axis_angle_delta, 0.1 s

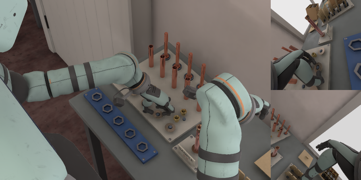R 449 -131 269, 0 0 -100, 100 0 0, 81, tips 13 -10 103, 18 89 104, 3 90 105. L 449 145 8, 0 0 -100, -69 72 0, 14, tips 14 -20 91, 14 -56 92, 5 -37 55. Base. Camera 2 -404 998, 35 52 -78, 80 -61 -4

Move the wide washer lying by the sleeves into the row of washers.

right position: 0.0 0.0 0.0; rotation: -0.29 -0.96 -0.01 0.1; thumb: 0.0 0.0 0.0
left position: 0.0 0.0 0.2; gripper: 1.5; thumb: 0.0 0.1 0.0; index: 0.0 -0.1 0.0; middle: 0.0 0.0 0.0
